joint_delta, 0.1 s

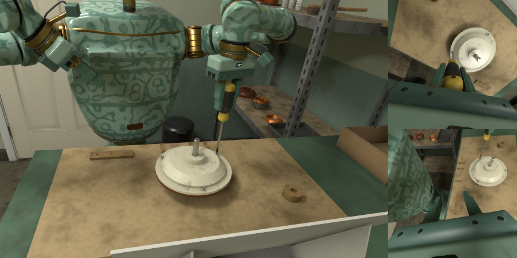R joints 92 65 -50 132 -78 90 -54, 351 -139 254, -11 69 -71, 99 16 0, 50. L joints 125 36 -92 102 149 -119 -65, 491 151 216, 0 0 -100, 13 -99 0, 33. Torso joints 227. Base. Camera 997 -196 471, -77 41 -48, 42 90 9

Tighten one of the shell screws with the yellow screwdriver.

L555496429501500564736490 B500500500
